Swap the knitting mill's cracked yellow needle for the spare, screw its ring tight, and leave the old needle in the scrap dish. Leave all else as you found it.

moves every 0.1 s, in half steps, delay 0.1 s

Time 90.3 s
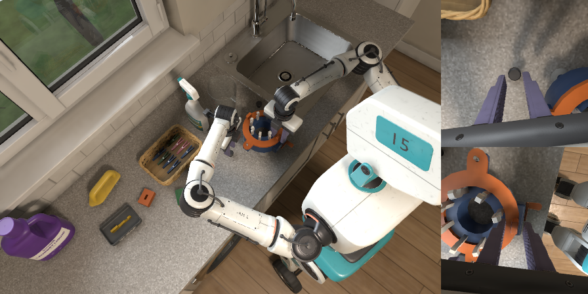C565 R529770385500600500574500432031e594706421 L481784380500600500549500587030e461704308

R494448521500486498500
R487462549500470500500
R480480574500462500500
R475496588500456500500e502510504
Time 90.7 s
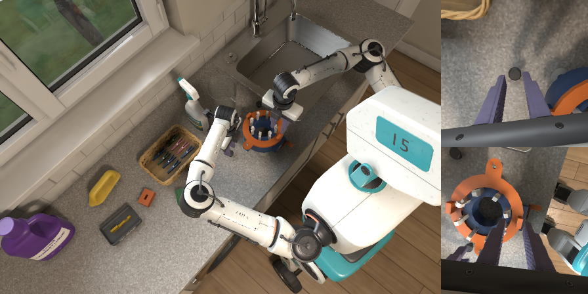C565 R527758390500600500581500441031e595703420 L481784380500600500549500587030e461704308

R472504594500454500500e498510502
R472506596502454502500e492514501
R472506596502452502500e486512497
R472506596502452502500e479506492
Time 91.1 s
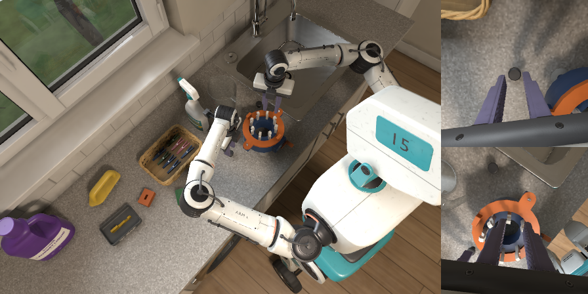C565 R521758411501600500596499472031e594706421 L481784380500600500549500587030e461704308

R470510593502452500500
R472516592502454500500
R479540568502464502500
R488568539502476502500
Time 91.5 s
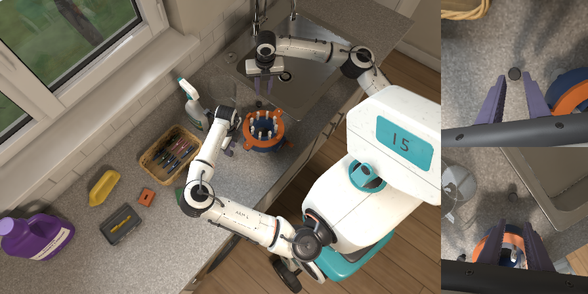C565 R515760431501600499600499508031e587708417 L481784380500600500549500587030e461704308

R492582517
R495584506502496502500
R500570500e511528511
R500552500502500500500
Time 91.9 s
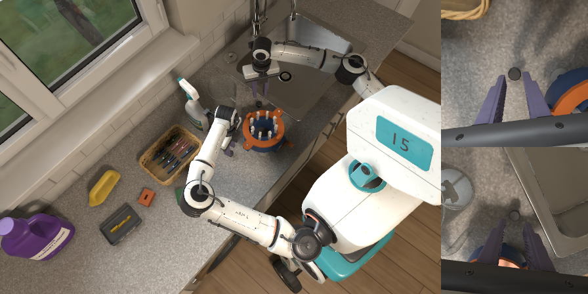C565 R514777437500600499598500519031e586717418 L481784380500600500549500587030e461704308

R500528500
hold
hold
hold
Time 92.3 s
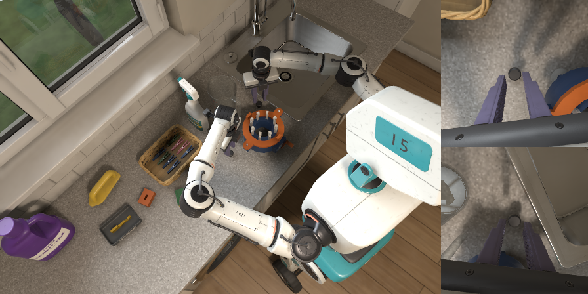C565 R514784436500600500598500519031e587720419 L481784380500600500549500587030e461704308

R498514500500506500507 L500514500500502500509
R498530500500510500500 L500530500500504500500
R500538500500510500500 L500538500500506500500
R502538500500508500500 L500538500
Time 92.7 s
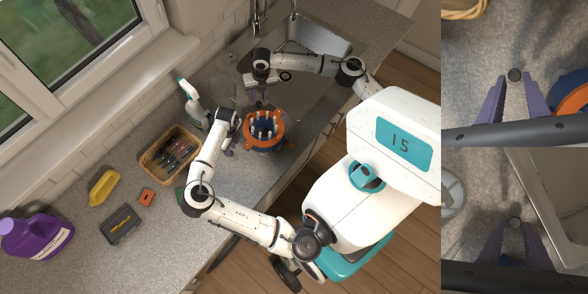C565 R513788436500600500599500516031e587722419 L481788380500600500550500587030e461706309

R500534500500506500500 L502534500500502500500
R500528500500502500500 L500528500
R500516500 L500516500
hold
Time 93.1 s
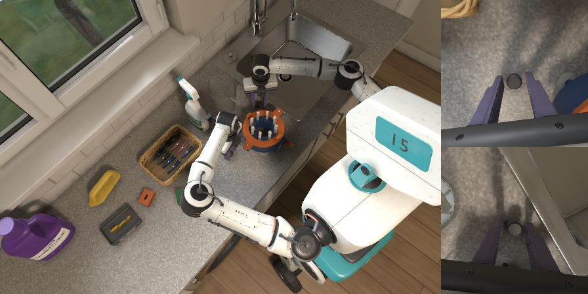C565 R514795437500600500599500511038e587726419 L481795380500600500552500585039e461709310

hold
hold
R500500500500500500462 L500500500500500500462
hold
hold
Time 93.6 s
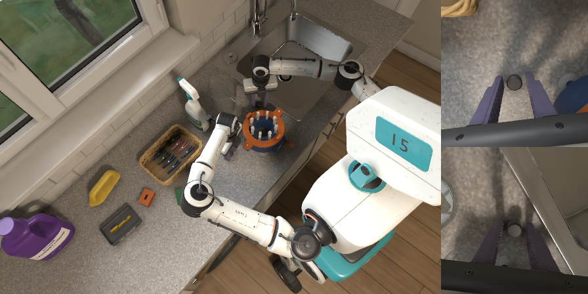C565 R514796437500600500599500511038e587726420 L481796380500600500552500585039e461710310

hold
hold
hold
R500488500 L498490500
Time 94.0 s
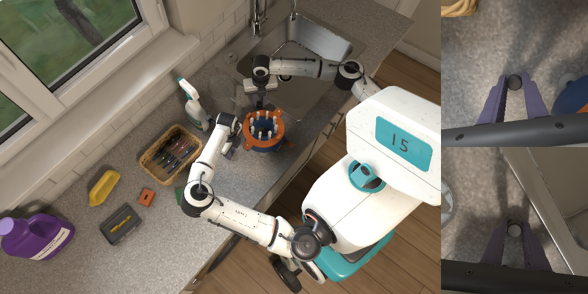C565 R514796437500600500599500511025e587726420 L482796380500600500552500585026e461710310

R500468500 L498474500
R500446500 L500456500
R500428500 L502442500
R500416500e495454493 L500432500e507462493
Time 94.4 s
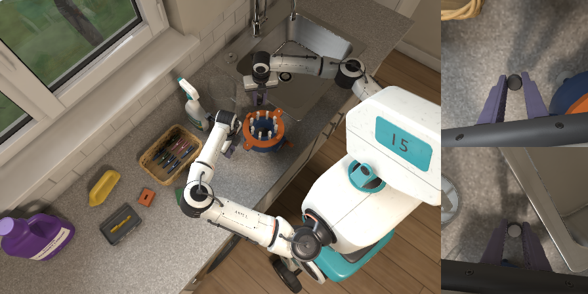C565 R514789437500600500599500511025e587723420 L481790380500600500552500586026e461707309

R500414500e493450491 L500428500e509460493
R505416494 L502426500e507470493
R514420485 L504428500e509474495
R528434467 L516432500
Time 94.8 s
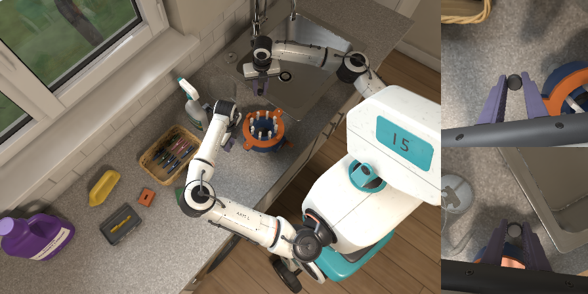C565 R514770436500600500599500512025e586713418 L481774380500600500552500585026e462700307

R546458448 L536438500
R557480437 L550456501
R559496434 L560478502
R550504443e548500519 L556494502
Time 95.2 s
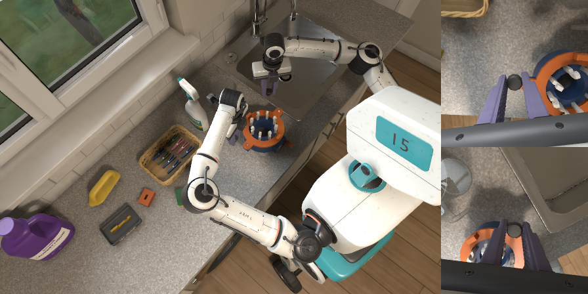C565 R523760426499600501599500512025e597708423 L488761380500600500552500586026e465694308

R537506456e533498511 L544500501
R523504472e517500506 L526502501
Re508502503 L510502499
L502502500
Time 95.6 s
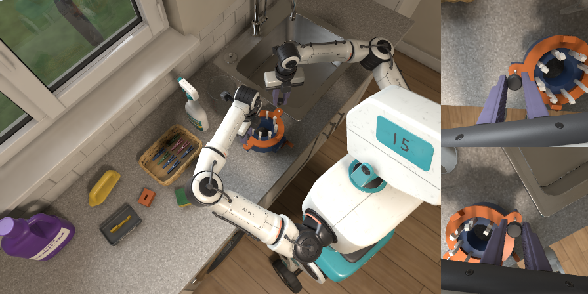C565 R532760416500600501599500512025e605708426 L498761380500600500552500585026e468692312

R500502500
hold
R500510500500498500500 L500508500
R500526500500496500500 L500524500
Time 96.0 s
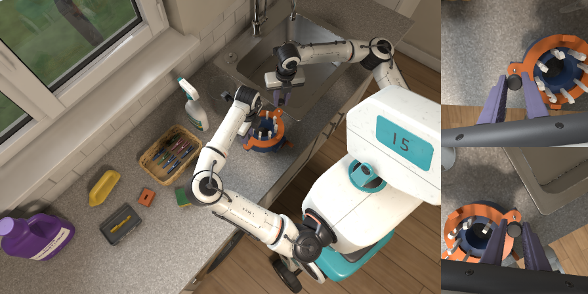C565 R532761416500600500599500512025e605708426 L498761380500600500552500585026e468692312

R500536500500496500500 L500536500
R500538500500496500500 L500538500
R500532500 L502532500502500500500
R500524500 L500526500
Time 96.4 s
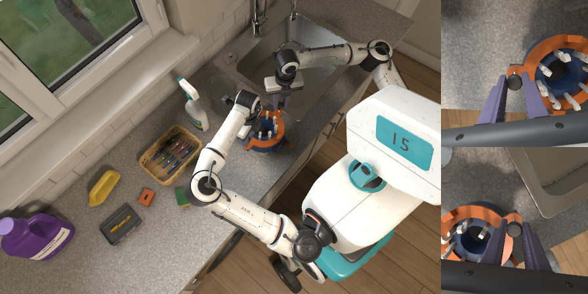C565 R532768416500600500599500514025e605712427 L499768380500600500552500585026e466695312

R500516500 L500516500
hold
hold
hold
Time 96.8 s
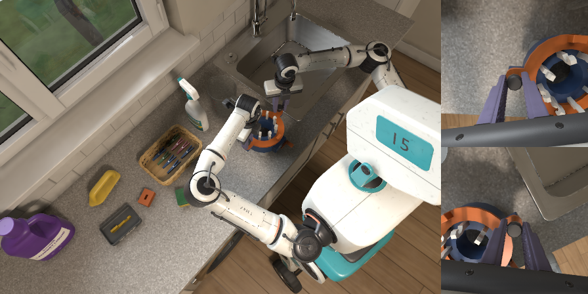C565 R532771416500600500599500515025e605714427 L499771380500600500552500586026e466696312

R498504500 L500504500
R498508500500508500500 L500508500500508500500
R500506500500544500500e504496500 L500506500500544500500
R500502500500582500500 L500502500500584500500
R500502500500600500500 L500502500500600500500
